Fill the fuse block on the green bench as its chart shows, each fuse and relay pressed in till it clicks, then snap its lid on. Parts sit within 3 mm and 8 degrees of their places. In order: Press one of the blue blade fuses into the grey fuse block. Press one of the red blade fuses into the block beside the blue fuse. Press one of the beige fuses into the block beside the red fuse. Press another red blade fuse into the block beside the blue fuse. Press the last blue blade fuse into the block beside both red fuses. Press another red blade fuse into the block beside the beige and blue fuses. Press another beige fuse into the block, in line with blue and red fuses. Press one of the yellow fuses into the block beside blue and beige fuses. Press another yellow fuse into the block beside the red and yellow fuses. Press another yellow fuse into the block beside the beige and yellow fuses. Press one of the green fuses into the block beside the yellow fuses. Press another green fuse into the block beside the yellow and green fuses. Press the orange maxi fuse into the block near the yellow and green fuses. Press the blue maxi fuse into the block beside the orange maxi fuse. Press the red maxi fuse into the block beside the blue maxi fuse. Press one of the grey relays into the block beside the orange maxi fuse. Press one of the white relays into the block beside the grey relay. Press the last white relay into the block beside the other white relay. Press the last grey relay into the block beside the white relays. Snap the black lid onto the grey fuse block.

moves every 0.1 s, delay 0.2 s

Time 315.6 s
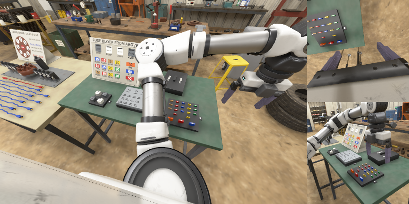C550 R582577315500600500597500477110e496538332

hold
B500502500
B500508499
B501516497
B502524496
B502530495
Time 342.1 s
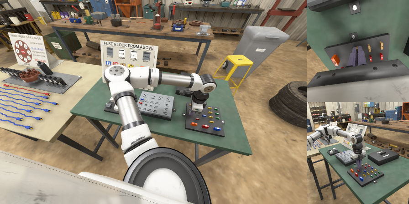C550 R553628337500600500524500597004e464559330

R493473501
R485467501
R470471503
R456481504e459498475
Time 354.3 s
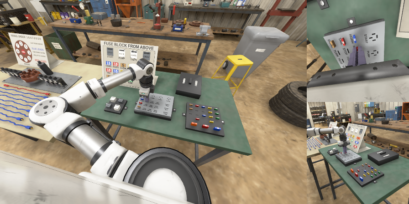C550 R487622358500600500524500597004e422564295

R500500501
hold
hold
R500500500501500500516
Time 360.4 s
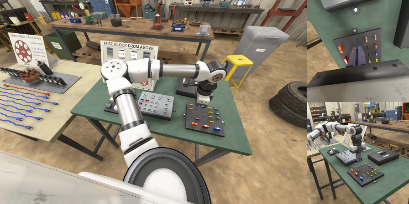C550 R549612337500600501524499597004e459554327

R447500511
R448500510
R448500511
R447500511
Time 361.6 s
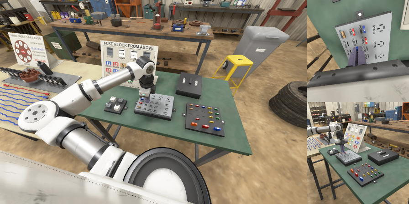C550 R486616350500600501524499597004e420564289

hold
R501501500
hold
hold
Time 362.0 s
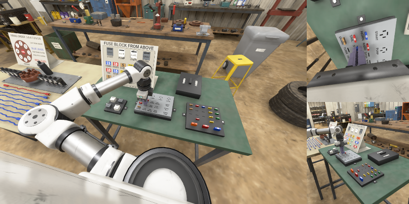C550 R485619350500600500524500597004e419566288

hold
R501501500
R501502500
R500503500
R500505500
R500507500
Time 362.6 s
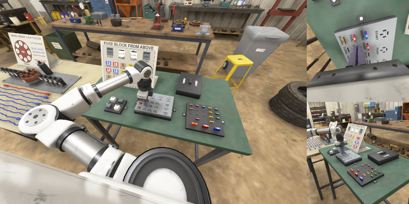C550 R485620350500600500524500597004e419566288

R500509500
R500511500
R500511500
R500508500
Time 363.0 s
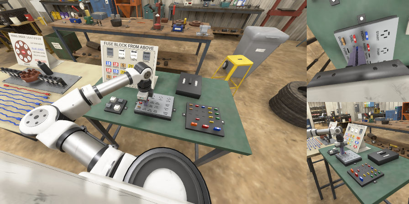C550 R485621351500600501524499597004e419566288

R500503500
R500500500
hold
hold
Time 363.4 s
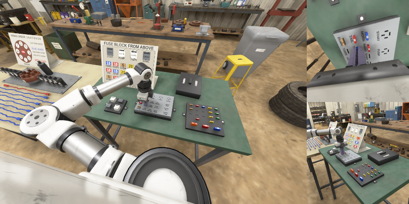C550 R485622350500600500524499597004e419567288

R500500500500500500516
hold
hold
hold
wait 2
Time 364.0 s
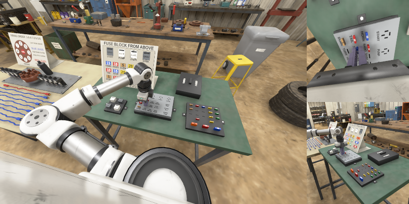C550 R485622350500600500524500597020e419567288

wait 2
R500493500
R503487500
R514484496
R528485491
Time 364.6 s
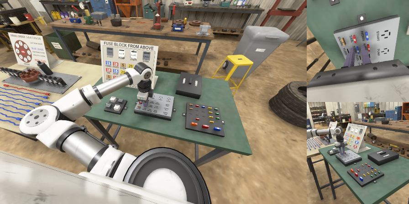C550 R485620350500600500524500597020e419565288

R540491487
R547496486
R550499485
R550500484
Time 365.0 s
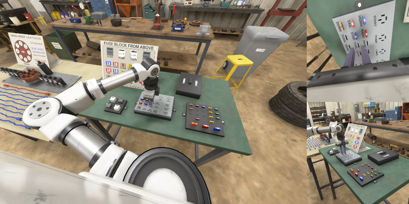C550 R498615346500600501524499597020e425561297

R549500484
R549500484
R550500485
R550500485
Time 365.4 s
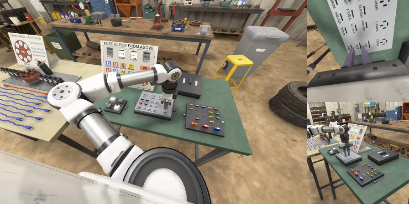C550 R517615340500600501524499597020e433559308

R549500485e540497531
R549501485e543498529
R549504485e546499527
R547507485
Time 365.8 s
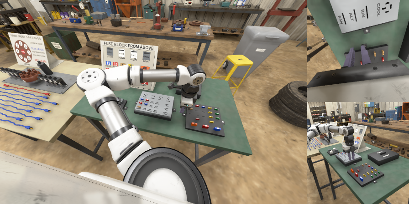C550 R541615333500600500524500597020e454556325

R536513489
R522519493
R510517497
R503511499
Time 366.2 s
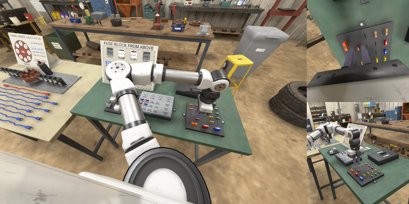C550 R559619327500600500524500597020e470557333

R500505500
hold
hold
hold
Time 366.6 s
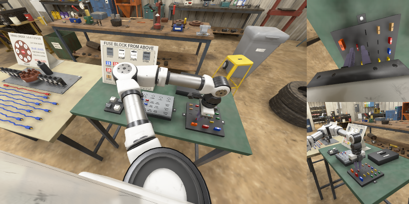C550 R560623327500600500524500597020e471558333

R500506500
R500511499
R500511499
R500508500
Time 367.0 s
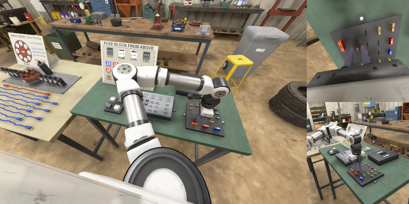C550 R560626327500600500524500597020e470559333

hold
hold
R500500500500500500480
hold
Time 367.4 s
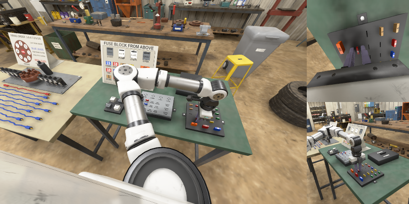C550 R560628327500600500524500597020e471560334

hold
hold
hold
hold
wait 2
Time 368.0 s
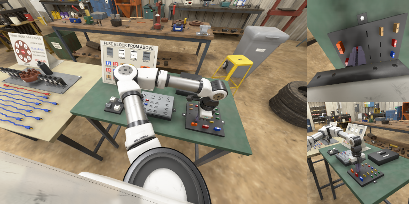C550 R560628327500600500524500597004e471560333

R500493500
R499484500
R493473501
R485467503
R470471506
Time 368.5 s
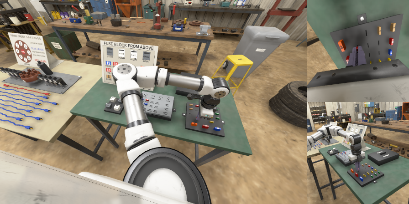C550 R560623327500600500524499597004e470559333

R457481509
R449491511
R446497511
R446500512
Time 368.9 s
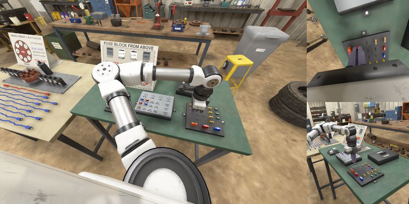C550 R543612330501600501524499597004e452554323

R446500512
R446500511e461510462
R447500511e465512462
R447500511
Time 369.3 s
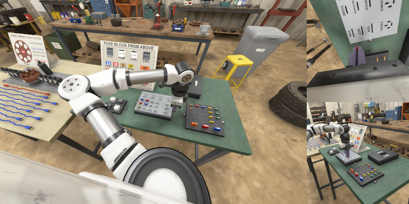C550 R519612335501600501524499597004e433558307

R446501512
R446502512
R449504511
R460511508
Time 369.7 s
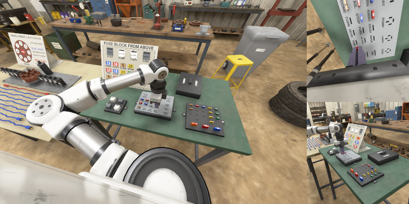C550 R496613340501600500524499597004e421563290

R472516506
R486515503
R496511501
hold
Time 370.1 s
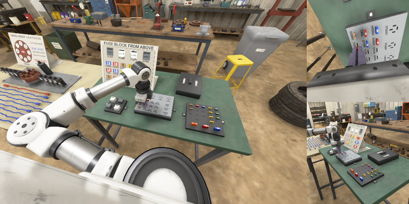C550 R483618343500600500524500597004e416567282

hold
hold
R501502500
R501504501
R500506501
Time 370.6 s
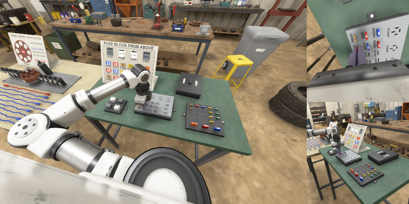C550 R483619343500600500524500597004e416567282

R500507501
R500510501
R500512501
hold
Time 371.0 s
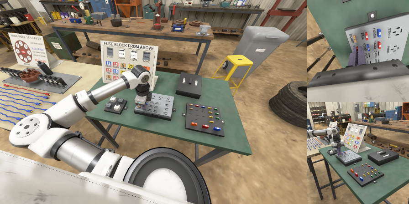C550 R483621343500600500524500597004e416568282

hold
R501503501
R501500501
hold
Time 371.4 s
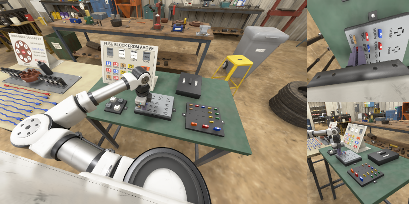C550 R483622343500600500524500597004e416569282

hold
R500500501501500500516
hold
hold
hold
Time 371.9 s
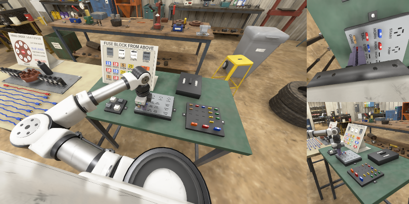C550 R483622343500600501524499597013e416568282

hold
hold
R500493500
R503487500
R516484500
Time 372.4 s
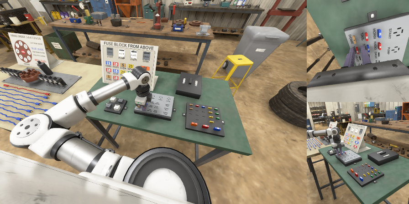C550 R483621343500600501524499597020e416568282

R531485500
R544490501
R552496502
R555499502
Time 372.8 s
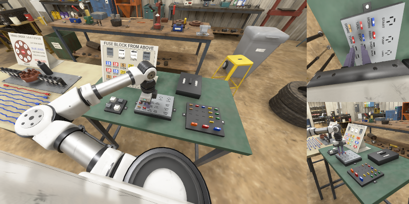C550 R495615343500600501524499597020e421563291

R555500501
R555500501
R555500502e540498541
R555500502
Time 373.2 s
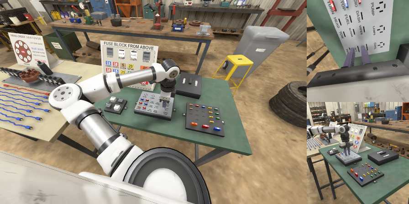C550 R516615344499600501524499597020e431561306

R555501502
R555503502
R552507501
R540514501
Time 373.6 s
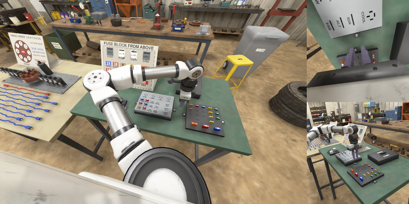C550 R543615345499600501524500597020e455559326

R525519501
R511517501
R503512500500500499500
hold
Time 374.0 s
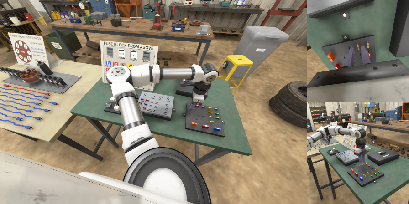C550 R555621345499600501524500597020e465561331

hold
hold
R500507500
R500512500
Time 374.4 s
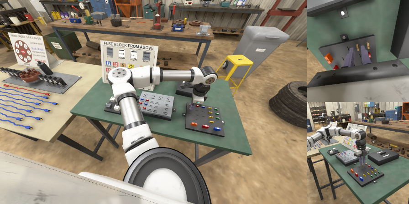C550 R555623345500600501524499597020e465562332

R500512500
R500508500
hold
hold
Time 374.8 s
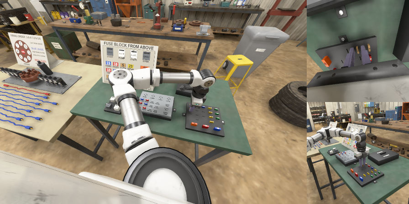C550 R555628345500600501524499597020e465564332

R500500500500500500480
hold
hold
hold
hold
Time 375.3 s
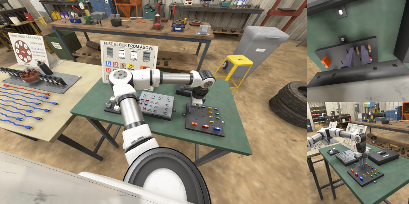C550 R555628345500600501524499597007e465565332

hold
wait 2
R500493500
R499485500
R495474501
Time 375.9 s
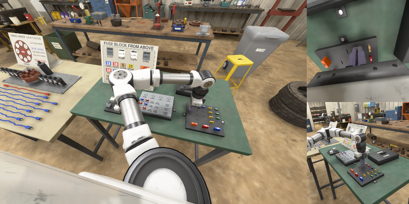C550 R555628345500600501524499597004e465564332

R488467502
R474471505
R461479507
R453489508e462503478
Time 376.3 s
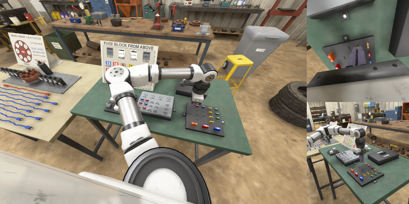C550 R552618345500600501524499597004e463559330

R450496509e461506475
R450500510
R450500509
R450500509
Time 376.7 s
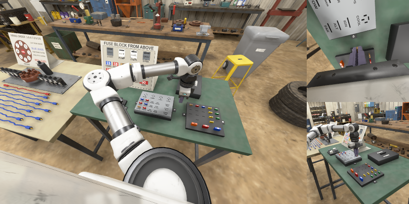C550 R531612349501600501524499597004e443559318

R450501509
R450503510
R452505509
R463511507
